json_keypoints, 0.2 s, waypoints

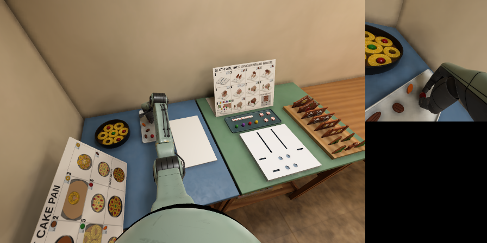R 774 254 29, 0 0 -100, 78 63 0, 5, tips 19 37 149, 22 71 151, 8 52 89, -13 48 80. Base. Camera 109 6 766, 67 5 -74, 7 -100 0
{"arm": {"points": [773.2, 253.6, 149.3, 763.8, 245.6, 29.2, 783.5, 261.5, 29.3], "thumb": [19.4, 37.3, 148.9], "index": [21.6, 71.1, 150.8], "middle": [8.2, 52.4, 89.4], "ring": [-13.3, 48.4, 79.6]}, "base": [0.0, 0.0, 0.000]}

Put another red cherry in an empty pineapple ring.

{"arm": {"points": [773.2, 253.6, 148.8, 765.9, 247.3, 28.8, 781.4, 259.8, 28.8], "thumb": [20.4, 46.3, 145.9], "index": [22.6, 63.1, 147.8], "middle": [8.2, 52.4, 85.4], "ring": [-13.3, 48.4, 75.6]}}
